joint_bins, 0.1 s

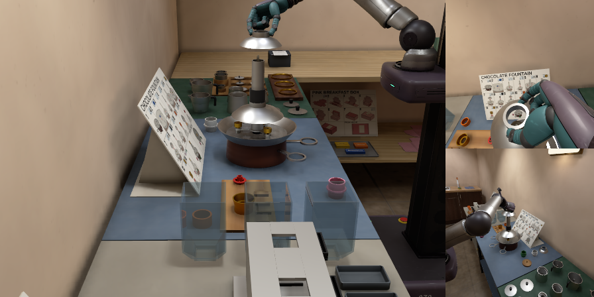R joints 46 58 98 99 88 -45 -78, 618 196 401, 20 68 -71, 96 -28 0, 29, tips 15 16 125, 16 75 125, 6 45 63, -10 42 56, -22 41 51. Torso joints 689. Base. Camera 761 1660 642, -2 -92 -39, -100 2 -1

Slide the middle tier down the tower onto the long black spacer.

127 129 124 130 122 131 133 36 128 128 128 128 128 128 128 128 128 128 128 128 128 128 128 128 128 128 128
